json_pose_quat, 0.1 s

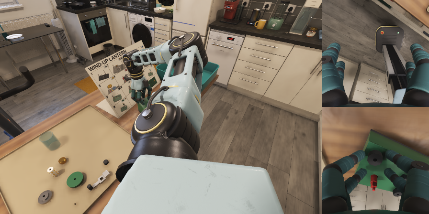R 227 -668 100, -14 6 -99, -41 -91 0, 32, tips 19 -24 131, 19 24 131, -19 24 131, -19 -24 131. L 329 226 344, 0 0 -100, 0 -100 0, 112, tips 19 66 131, 19 -66 131, -19 -66 131, -19 66 131. Base. Head -83 44. Camera 62 -83 623, 9 -71 -69, -99 -12 0
{"right": {"position": [0.227, -0.668, 0.100], "rotation": [0.016, -0.975, 0.208, 0.073], "gripper": 0.032, "thumb": [0.019, -0.024, 0.131], "index": [0.019, 0.024, 0.131], "middle": [-0.019, 0.024, 0.131], "ring": [-0.019, -0.024, 0.131]}, "left": {"position": [0.329, 0.226, 0.344], "rotation": [0.000, -1.000, 0.000, 0.001], "gripper": 0.112, "thumb": [0.019, 0.066, 0.131], "index": [0.019, -0.066, 0.131], "middle": [-0.019, -0.066, 0.131], "ring": [-0.019, 0.066, 0.131]}, "base": [0.000, 0.000, 0.000], "head": [-1.450, 0.767]}

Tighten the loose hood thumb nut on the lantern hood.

{"right": {"position": [0.223, -0.676, 0.100], "rotation": [-0.009, -0.988, -0.134, 0.075], "index": [0.019, 0.025, 0.131], "middle": [-0.019, 0.023, 0.131]}, "left": {"rotation": [0.000, -1.000, 0.000, 0.000]}, "head": [-1.448, 0.766]}
